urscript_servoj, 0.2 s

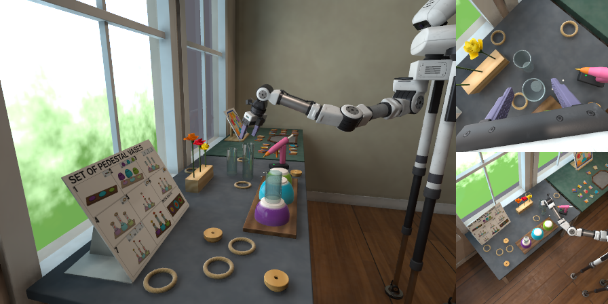R joints -54 78 57 56 -72 -86 -155, 903 305 1003, 40 -16 -90, -35 -94 0, 76. Torso joints 680. Base. Camera 425 1489 1255, 43 -87 -26, -90 -44 0
servoj([-0.9438, 1.3589, 0.9949, 0.9847, -1.2515, -1.5038, -2.6982])
rq_move(78)
set_torso([0.680])
set_base([0.000, 0.000, 0.0000])

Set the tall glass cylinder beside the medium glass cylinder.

servoj([-0.9477, 1.2995, 1.0044, 0.9902, -1.2176, -1.4617, -2.6812])
set_base([0.000, 0.000, 0.0001])
